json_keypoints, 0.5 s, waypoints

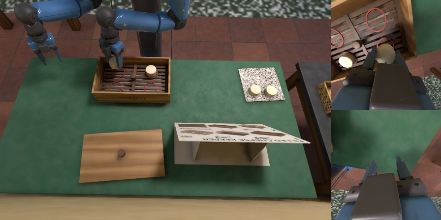R 385 -301 133, 17 -5 -98, 69 -71 15, 56. L 312 -18 128, 17 -4 -98, -26 -97 0, 52. Base. Camera 779 359 847, -38 -10 -92, -27 96 1
{"right": {"points": [364.7, -295.1, 251.4, 358.5, -274.0, 127.4, 410.7, -328.1, 139.0]}, "left": {"points": [291.6, -12.6, 245.8, 302.5, -52.2, 127.4, 321.2, 17.1, 127.7]}, "base": [0.0, 0.0, 0.000]}

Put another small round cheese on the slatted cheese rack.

{"right": {"points": [364.5, -294.8, 251.5, 358.4, -273.7, 127.5, 410.6, -327.8, 139.1]}, "left": {"points": [291.7, -13.3, 225.3, 303.1, -51.5, 107.1, 320.8, 14.2, 107.2]}, "base": [0.0, 0.2, 0.000]}
